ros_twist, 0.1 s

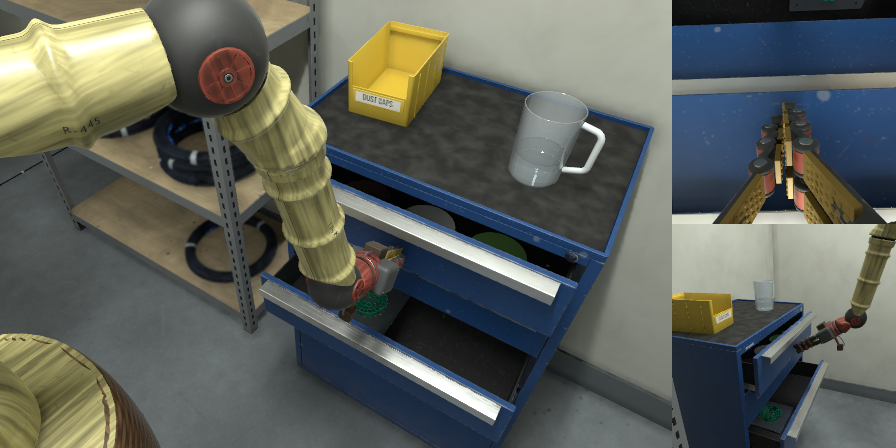R 692 -206 332, 82 0 -57, -1 100 -1, 0. Camera 56 -466 1081, 61 38 -70, 54 -84 1

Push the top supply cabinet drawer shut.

twist: {linear: {x: 0.108, y: -0.004, z: 0.002}, angular: {x: 0.00, y: 0.00, z: 0.00}}
gripper: {position: 0.000}
